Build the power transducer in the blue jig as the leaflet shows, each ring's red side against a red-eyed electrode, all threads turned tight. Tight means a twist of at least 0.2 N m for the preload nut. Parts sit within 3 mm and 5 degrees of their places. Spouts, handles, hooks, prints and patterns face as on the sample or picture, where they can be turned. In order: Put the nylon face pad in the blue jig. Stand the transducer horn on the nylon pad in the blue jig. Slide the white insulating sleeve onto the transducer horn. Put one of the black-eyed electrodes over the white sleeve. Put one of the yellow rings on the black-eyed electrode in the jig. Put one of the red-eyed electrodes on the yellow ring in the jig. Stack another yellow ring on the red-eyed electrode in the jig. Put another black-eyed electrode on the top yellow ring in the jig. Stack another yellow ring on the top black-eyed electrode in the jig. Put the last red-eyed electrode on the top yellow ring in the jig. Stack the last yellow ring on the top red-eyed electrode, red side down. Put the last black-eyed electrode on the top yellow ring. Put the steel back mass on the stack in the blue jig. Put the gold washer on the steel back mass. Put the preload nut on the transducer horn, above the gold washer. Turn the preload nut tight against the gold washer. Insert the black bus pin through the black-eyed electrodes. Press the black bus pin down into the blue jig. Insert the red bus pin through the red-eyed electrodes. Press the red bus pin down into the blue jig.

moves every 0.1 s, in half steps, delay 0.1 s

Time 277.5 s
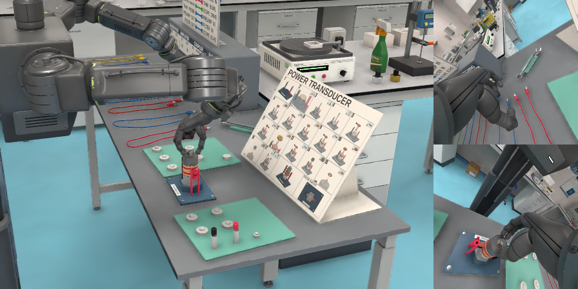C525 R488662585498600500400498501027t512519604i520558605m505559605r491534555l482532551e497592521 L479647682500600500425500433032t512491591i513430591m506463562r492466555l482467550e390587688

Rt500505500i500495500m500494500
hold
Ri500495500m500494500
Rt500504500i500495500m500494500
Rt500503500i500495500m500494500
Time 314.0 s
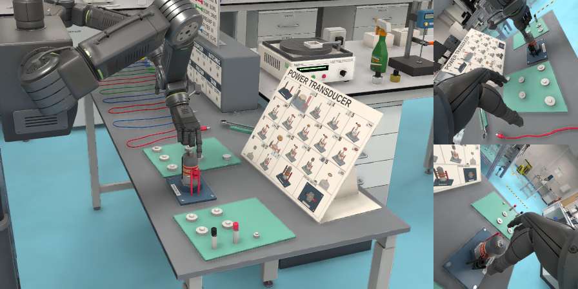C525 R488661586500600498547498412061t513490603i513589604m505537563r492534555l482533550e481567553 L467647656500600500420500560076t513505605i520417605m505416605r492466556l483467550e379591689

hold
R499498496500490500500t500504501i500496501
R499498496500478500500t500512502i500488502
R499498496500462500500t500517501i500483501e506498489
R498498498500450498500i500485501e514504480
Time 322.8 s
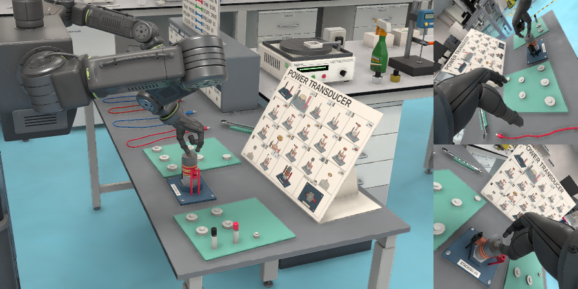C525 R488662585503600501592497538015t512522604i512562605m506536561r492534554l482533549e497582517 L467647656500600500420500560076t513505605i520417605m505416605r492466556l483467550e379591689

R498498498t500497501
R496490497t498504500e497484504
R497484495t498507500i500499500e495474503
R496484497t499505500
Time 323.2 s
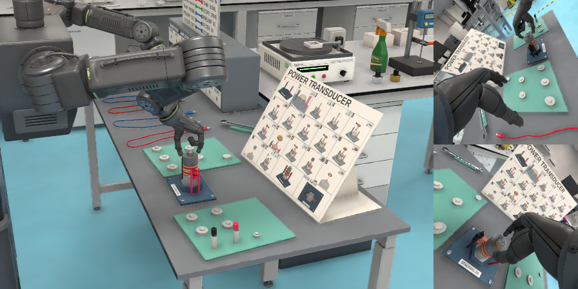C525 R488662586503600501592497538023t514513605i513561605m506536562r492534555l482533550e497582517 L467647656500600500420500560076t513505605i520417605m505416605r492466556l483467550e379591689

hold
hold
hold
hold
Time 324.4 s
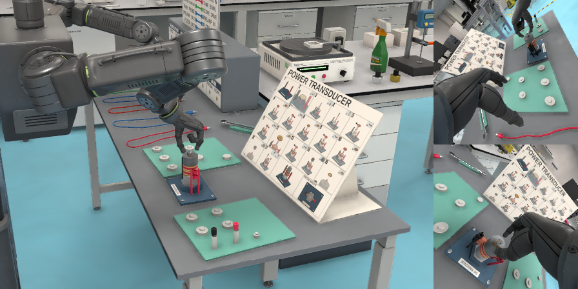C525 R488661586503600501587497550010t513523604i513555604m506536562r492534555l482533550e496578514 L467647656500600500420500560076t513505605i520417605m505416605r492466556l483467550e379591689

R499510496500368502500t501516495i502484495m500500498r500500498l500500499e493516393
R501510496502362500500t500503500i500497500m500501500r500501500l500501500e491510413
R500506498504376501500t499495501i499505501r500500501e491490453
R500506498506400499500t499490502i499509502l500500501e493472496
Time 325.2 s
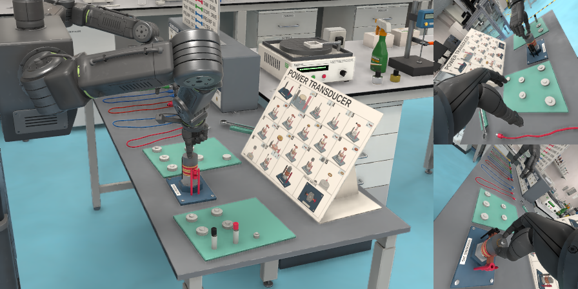C525 R488663586500600503504497600015t512521605i513559606m506537562r492534556l482533550e494575501 L468647656500600500420500560076t513505605i520417605m505416605r492466556l483467550e379591689

Ri500497499
hold
R498500498500498502500
R496500497500490502500e496480518
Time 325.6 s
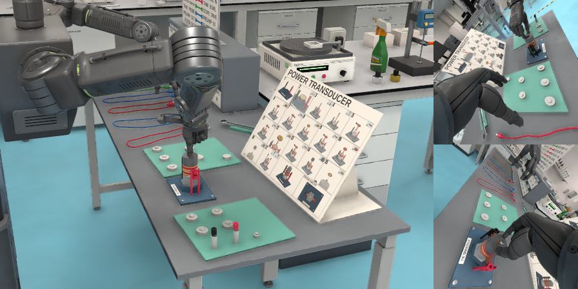C525 R488663586500600503502497600012t513522605i513557605m506537562r492534556l482533550e494574502 L467647656500600500420500560076t513505605i520417605m505416605r492466556l483467550e379591689

R496500499500480500500e493462537
R500500500500474498500e500496512
R500498500500476498500e504514493
hold
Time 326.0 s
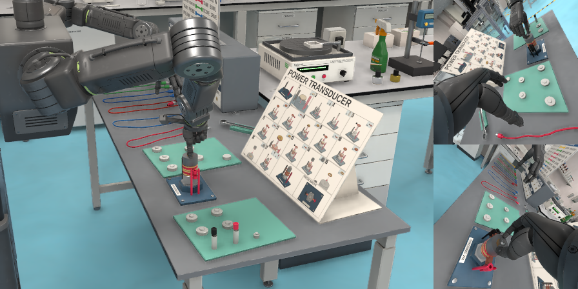C525 R488663586500600503494497600012t513523605i513557605m506537562r492534556l482533550e494571505 L467647656500600500420500560076t513505605i520417605m505416605r492466556l483467550e379591689

hold
R497500495
hold
hold
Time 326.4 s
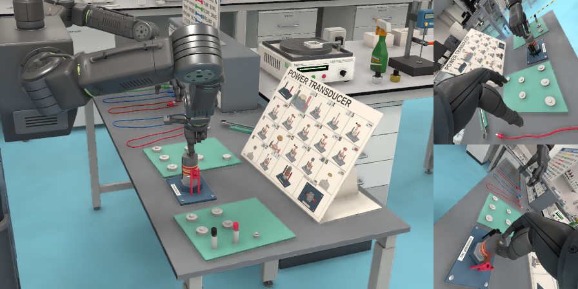C525 R488663586500600503487497599012t512523605i513557605m506537562r492534556l482533550e494574503 L467647656500600500420500560076t513505605i520417605m505416605r492466556l483467550e379591689

hold
Re503518495
hold
hold
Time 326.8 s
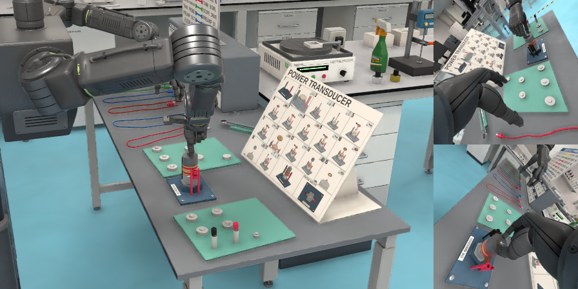C525 R488663586500600503487497599012t512523605i513557605m506537562r492534556l482533550e494574502 L467647656500600500420500560076t513505605i520417605m505416605r492466556l483467550e379591689

hold
hold
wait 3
R496500499
Rt500499500
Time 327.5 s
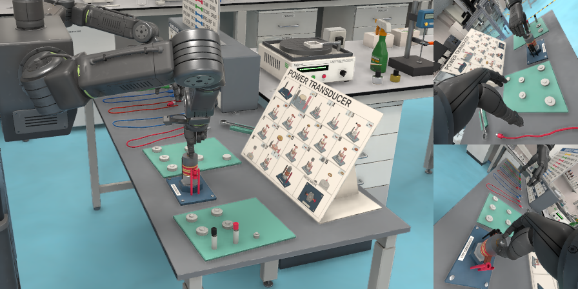C525 R488663586500600503487497599012t512523605i513557605m506537562r492534556l482533550e494576501 L467647656500600500420500560076t513505605i520417605m505416605r492466556l483467550e379591689

hold
hold
hold
Rt500505500i500496500
hold
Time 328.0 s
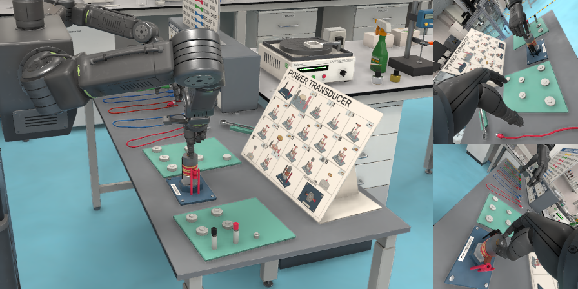C525 R488663586500600503487497599012t512522605i513557605m506537562r492534556l482533550e494576502 L467647656500600500420500560076t513505605i520417605m505416605r492466556l483467550e379591689

Rt500505500i500496500
Rt500506500i500496500
Rt500501499i500496500
Ri501495500
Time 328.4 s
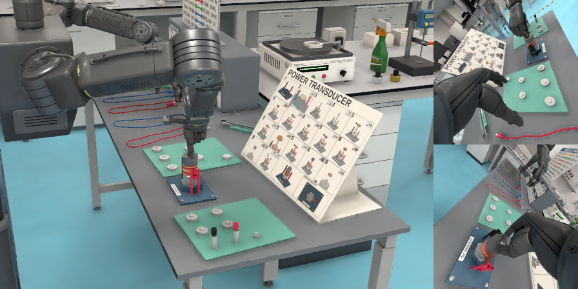C525 R488663586500600503487497599006t512526605i513552605m506537562r492534556l482533550e494576502 L467647656500600500420500560076t513505605i520417605m505416605r492466556l483467550e379591689

Rt501509497i501493498r500500499
Rt502522492i503482492m500499498r500500498l501500498
Rt504533485i505473485m500500497r500500497
Rt504534483i506471483
R496500497t505533483m500500497r500500498l501500498
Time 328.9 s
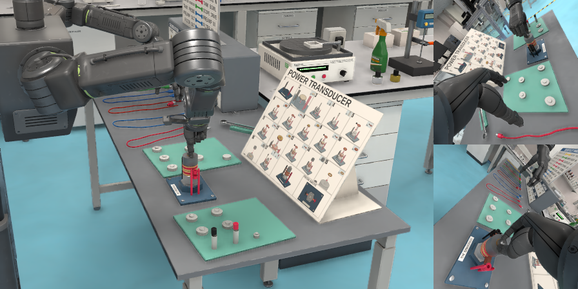C525 R488663586500600503487497599003t512528604i513550605m506537560r492534554l482533549e494576502 L467647656500600500420500560076t513505605i520417605m505416605r492466556l483467550e379591689

Rm500500497r500500498
Rr500500498l500500498
Rm500500497r500500498l500500498
hold
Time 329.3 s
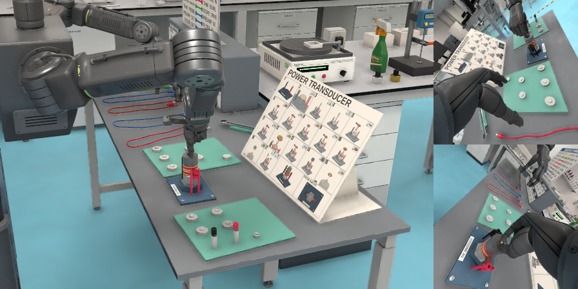C525 R488663586500600503487497599003t512528604i514550605m506537557r492533552l483533547e494576502 L467647656500600500420500560076t513505605i520417605m505416605r492466556l483467550e379591689

Rm500500498r500500498l500500498
Rm500500498r500500498
hold
hold
R496500497500512500500m500501499r500501499l500501499e501506496
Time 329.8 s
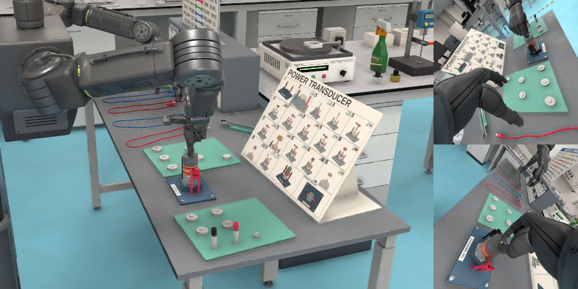C525 R488663586500600503487497599003t512528604i514550605m506537554r492533549l482533544e494576502 L467647656500600500420500560076t513505605i520417605m505416605r492466556l483467550e379591689

R495500497500528502500
R494502499500554502500
R496502497500574500500
R502500498502578498500t509532484r499501499l500501499
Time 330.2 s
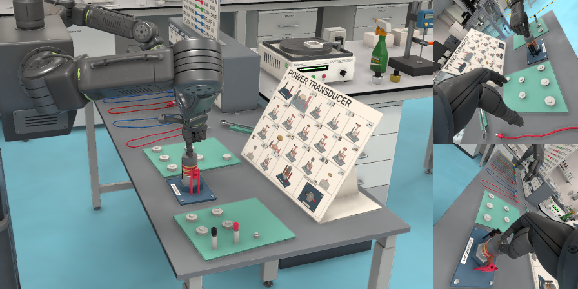C525 R487663586499600501508499600003t508529604i514550605m506538553r492534548l482534544e495583497 L467647656500600500420500560076t513505605i520417605m505416605r492466556l483467550e379591689

R504500499503568496500
R504500499502546498500
R502500498502526498500t513532484r500501499
hold
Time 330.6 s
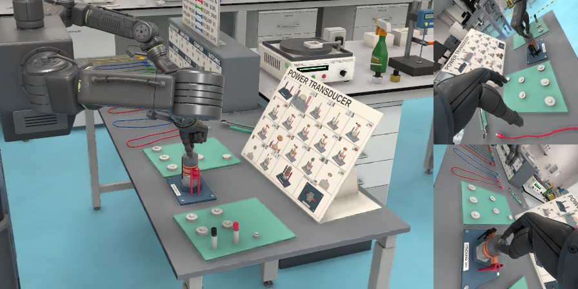C525 R487663586501600502537498593002t506529603i515549605m506538553r491535547l482535543e495592494 L467647656500600500420500560076t513505605i520417605m505416605r492466556l483467550e379591689

Rt515532484
hold
hold
Rt515532483r500501500
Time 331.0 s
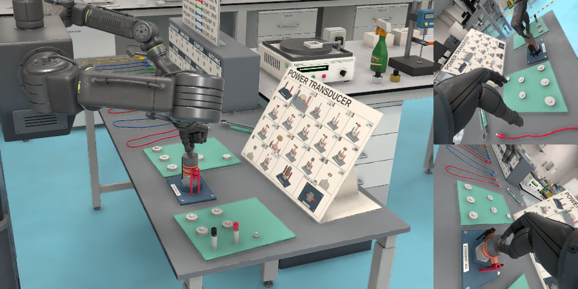C525 R488663586501600503538497592002t507529604i515549605m506538553r492536547l482535543e495593494 L467647656500600500420500560076t513505605i520417605m505416605r492466556l483467550e379591689

hold
hold
Rt518533483
R498500498
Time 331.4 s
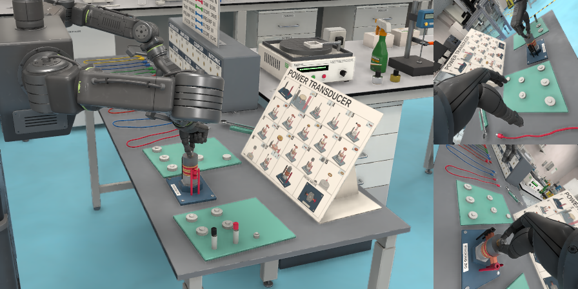C525 R488663586501600503538497592003t510528604i515549605m506538553r492536547l482535543e495593494 L467647656500600500420500560076t513505605i520417605m505416605r492466556l483467550e379591689

Rt516533482
Rt514529486
Rt513529486
Rt512529486
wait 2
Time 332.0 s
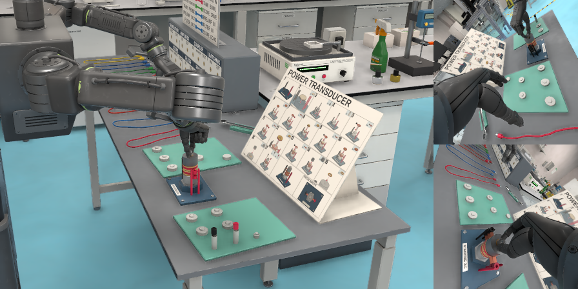C525 R488663586501600503538497592004t513527604i514549605m506538553r492536547l482535543e495593494 L467647656500600500420500560076t513505605i520417605m505416605r492466556l483467550e379591689

hold
R496500497500510500500
R496500497500520500500
R496500497500528500500
R496500497500530500500
R496500497500524500500
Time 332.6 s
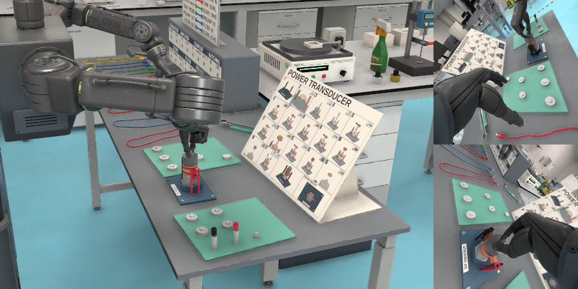C525 R488663586501600502545497589004t512527604i515549605m506538553r492536547l482535543e495594494 L467647656500600500420500560076t513505605i520417605m505416605r492466556l483467550e379591689

hold
hold
hold
hold
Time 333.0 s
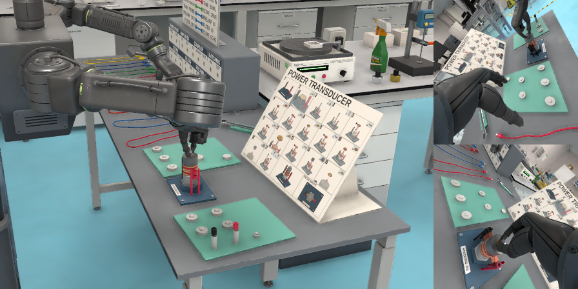C525 R488663586501600502553498585004t513527604i515549605m506538553r492536547l482535543e496596495 L467647656500600500420500560076t513505605i520417605m505416605r492466556l483467550e379591689

hold
hold
hold
hold
R496500497502510500500
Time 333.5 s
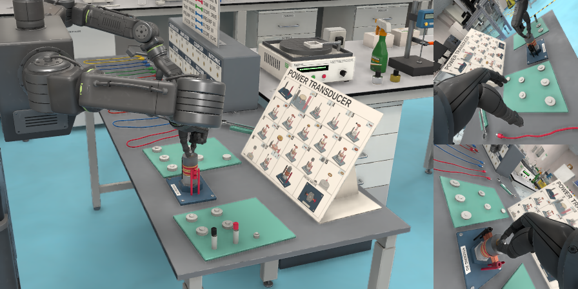C525 R488663586502600502553498585004t513527604i515549605m506538553r492536547l482535543e496596495 L467647656500600500420500560076t513505605i520417605m505416605r492466556l483467550e379591689

R496500497502524500500e503506517
R496500497500546500500
R496500497500564500500
R496500497500566498500e509512555
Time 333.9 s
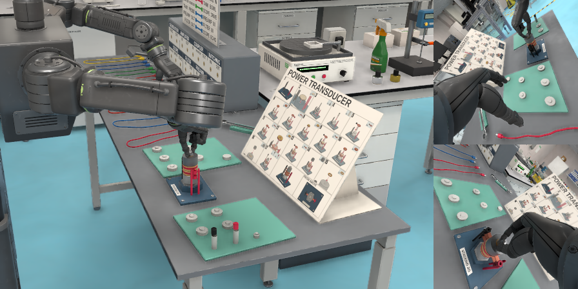C525 R488663586502600502568498574004t512527604i515549605m506538553r492536547l482535543e496597499 L467647656500600500420500560076t513505605i520417605m505416605r492466556l483467550e379591689

R496500497500556498500e510496553
R496500497500536498500 Le504500501
hold
hold
